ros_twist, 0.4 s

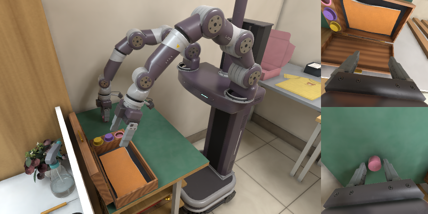R 560 -297 32, 13 0 -99, -1 100 -1, 50. L 611 136 239, 47 0 -88, -1 100 -1, 85. Base. Camera 758 668 710, -43 -72 -55, -86 51 1

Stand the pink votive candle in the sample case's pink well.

right_twist: {linear: {x: 0.000, y: 0.000, z: -0.006}, angular: {x: 0.00, y: 0.00, z: 0.00}}
right_gripper: {position: 0.050}
left_twist: {linear: {x: 0.000, y: 0.000, z: 0.000}, angular: {x: 0.00, y: 0.00, z: 0.00}}
left_gripper: {position: 0.085}
cmd_vel: {linear: {x: 0.000, y: 0.000}, angular: {z: 0.000}}
